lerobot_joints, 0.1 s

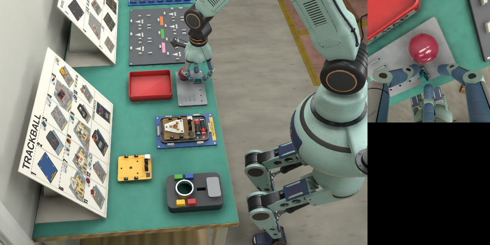R joints 23 22 115 7 35 112, 377 -174 36, -1 0 -100, -78 -63 1, 36, tips 0 -26 147, 22 13 146, -23 13 147. Torso joints 188. Base. Camera 385 809 972, 3 -63 -78, -100 -5 1
{"j1.pos": 23.4, "j2.pos": 21.6, "j3.pos": 114.7, "j4.pos": 7.2, "j5.pos": 34.7, "j6.pos": 112.1, "grip.pos": 25, "thumb_x.pos": 0.0, "thumb_y.pos": -25.9, "thumb_z.pos": 146.5, "index_x.pos": 21.9, "index_y.pos": 12.9, "index_z.pos": 146.4, "middle_x.pos": -23.0, "middle_y.pos": 12.8, "middle_z.pos": 146.5, "t1.pos": 188.5, "forward.pos": 0.0, "left.pos": 0.0, "turn_left.pos": 0.0}

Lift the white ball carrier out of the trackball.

{"j1.pos": 22.6, "j2.pos": 18.8, "j3.pos": 114.4, "j4.pos": 6.4, "j5.pos": 37.8, "j6.pos": 112.8, "grip.pos": 32, "thumb_x.pos": 0.0, "thumb_y.pos": -30.9, "thumb_z.pos": 146.5, "index_x.pos": 26.9, "index_y.pos": 15.9, "index_z.pos": 146.4, "middle_x.pos": -27.0, "middle_y.pos": 15.8, "middle_z.pos": 146.5, "t1.pos": 188.5, "forward.pos": 0.0, "left.pos": 0.0, "turn_left.pos": 0.0}
